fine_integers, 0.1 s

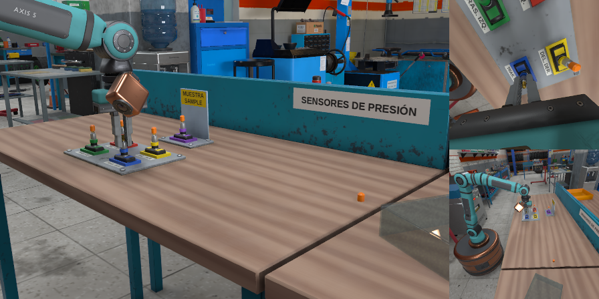R 715 167 57, 0 0 -100, 98 18 0, 12. Camera 543 -873 296, 36 90 -25, 92 -38 -2
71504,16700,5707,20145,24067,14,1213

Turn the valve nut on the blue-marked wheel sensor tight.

71557,16700,5584,26074,17462,-9,12
